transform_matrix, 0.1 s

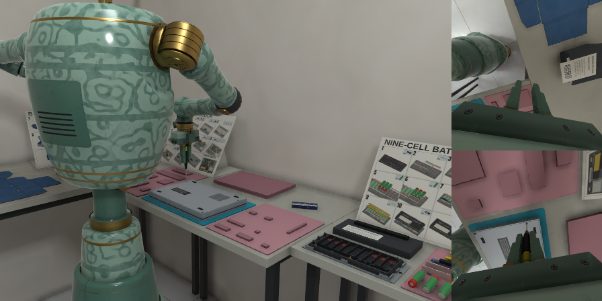R 441 -2 123, 1 0 -100, 95 -33 1, 14. L 264 387 199, 1 0 -100, 76 64 1, 22. Base. Camera -842 -786 506, 88 42 -22, 43 -90 1
right matrix: 0.326 0.945 0.006 0.441 0.946 -0.326 -0.004 -0.002 -0.002 0.007 -1.000 0.123; gripper: 0.014
left matrix: -0.645 0.764 0.007 0.264 0.764 0.645 0.001 0.387 -0.004 0.006 -1.000 0.199; gripper: 0.022
base: 0.000 0.000 0.000

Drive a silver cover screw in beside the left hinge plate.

right matrix: 0.324 0.946 0.006 0.440 0.946 -0.324 -0.004 -0.001 -0.002 0.007 -1.000 0.123; gripper: 0.000
